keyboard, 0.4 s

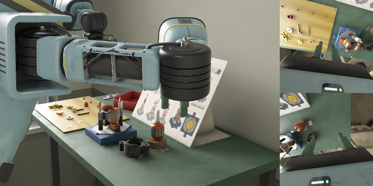R 95 338 1019, 0 100 0, 53 0 -85, 75. L -156 343 1345, 0 100 0, 52 0 -86, 27. Base. Camera 500, 0 28 96, 100 0 0

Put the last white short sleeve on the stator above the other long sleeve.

L> a69 f56 w74 e2
